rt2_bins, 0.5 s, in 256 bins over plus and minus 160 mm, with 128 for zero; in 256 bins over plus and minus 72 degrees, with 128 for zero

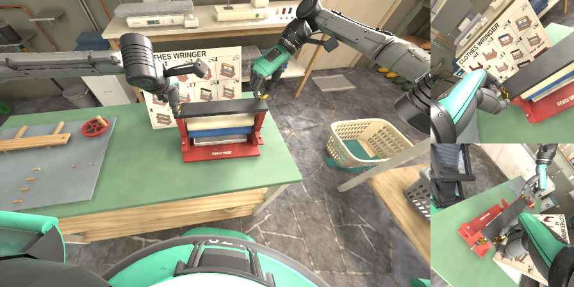R 557 -97 217, 0 -1 -100, -50 87 -1, 8, tips 15 30 124, 16 62 125, 6 44 74, -10 40 66, -22 39 59. L 462 168 219, -1 0 -100, -98 -18 1, 10, tips 16 -29 125, 15 -65 125, 6 -44 74, -10 -40 66, -21 -39 59. Base. Head 6 50. Camera 113 9 546, 57 7 -82, 11 -99 -1

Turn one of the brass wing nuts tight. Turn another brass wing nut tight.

0 128 128 128 128 128 95 255 128 135 126 129 121 126 128 128 124 128 128 124 129 128 125 127 127 127 128 127 38 230 127 128 128 128 129 128 128 128 128 128 128 128 128 128 128 128 128 128 128 128
